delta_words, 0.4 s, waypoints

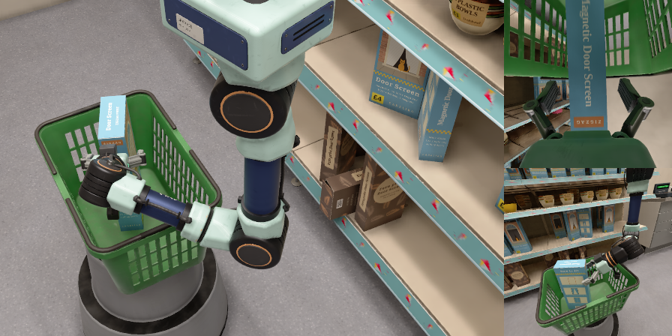R -304 1031 993, -10 56 82, -99 0 -11, 96. Base. Camera 1525, 0 73 68, 100 1 0

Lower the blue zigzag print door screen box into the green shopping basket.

R right 5 up 81 near 51 tipaway 0 B500500500
